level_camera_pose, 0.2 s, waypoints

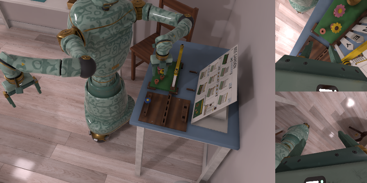R -479 811 648, 0 100 0, -74 0 -67, 110. L 146 907 917, 0 100 0, 99 0 16, 53. Base. Camera 1038, 2 76 65, 100 -3 0
R380703412500600500426500433110 L537727479500600500599500516053 B500500500

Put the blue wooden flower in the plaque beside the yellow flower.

L530726466499600499600501499053
